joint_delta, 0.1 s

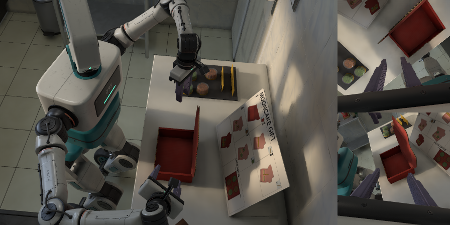R joints 94 58 -72 73 138 -99 -40, 471 -241 248, -13 78 -62, 91 -15 -39, 74. L joints 131 28 -101 94 126 -97 47, 407 107 255, 1 -1 -100, -30 -95 0, 38. Torso joints 256. Base. Camera 613 -734 1256, -18 58 -79, 94 34 4

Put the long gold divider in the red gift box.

R472463519443526508410471 L495588501555478475410488 T501 B500500500
